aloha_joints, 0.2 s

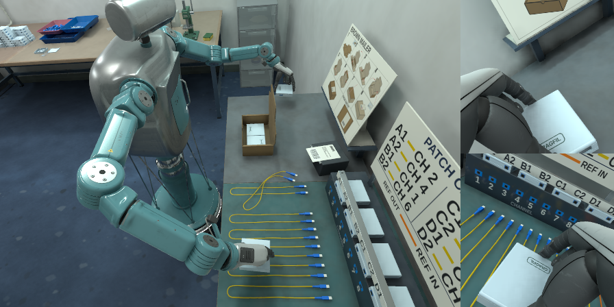R joints 34 94 -55 76 145 -35 -39, 431 -592 898, 7 30 -95, 99 -10 4, 56, tips 15 0 125, 15 97 126, 7 44 63. L joints 51 38 -31 75 61 -60 8, 629 283 885, -1 -31 -95, -99 14 -4, 57, tips 16 3 126, 15 -94 126, 6 -44 63. Torso joints 293. Base. Camera 416 -858 1621, -7 68 -73, 100 2 -7
[0.887, 0.664, -0.534, 1.302, 1.069, -1.050, 0.147, 0.60, 0.016, 0.003, 0.126, 0.015, -0.094, 0.126, 0.006, -0.044, 0.063, 0.587, 1.637, -0.951, 1.318, 2.536, -0.602, -0.683, 0.58, 0.015, 0.000, 0.125, 0.015, 0.097, 0.126, 0.007, 0.044, 0.063, 0.293, 0.000, 0.000, 0.000]

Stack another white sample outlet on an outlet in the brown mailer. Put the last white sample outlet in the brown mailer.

[0.820, 0.736, -0.539, 1.497, 1.032, -1.069, 0.303, 0.43, 0.015, -0.010, 0.127, 0.016, -0.080, 0.128, 0.006, -0.044, 0.063, 0.580, 1.635, -0.905, 1.470, 2.389, -0.565, -0.567, 0.42, 0.015, 0.016, 0.125, 0.016, 0.084, 0.128, 0.007, 0.045, 0.063, 0.293, 0.000, 0.000, 0.000]
